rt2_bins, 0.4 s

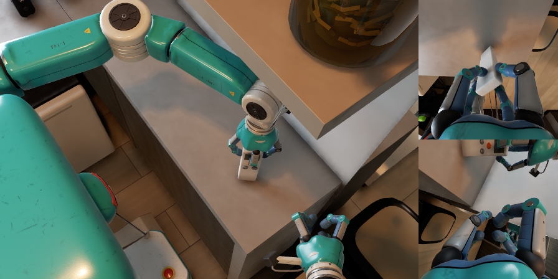R 461 -258 191, 57 66 -50, 76 -19 62, 6, tips 0 0 123, 19 0 91, 0 19 91, -19 0 91. L 472 -60 139, -6 -3 -100, 75 -66 -2, 39, tips 0 25 122, 11 0 123, 0 -28 122, -14 0 123. Camera 177 -318 983, 25 36 -90, 81 -58 -1

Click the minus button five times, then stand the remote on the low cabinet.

0 128 128 128 128 128 128 244 128 128 128 128 128 128 128 128 128 128 128 128 128 129 127 128 128 128 170 129 153 142 156 128 148 132 94 150 95 128 158
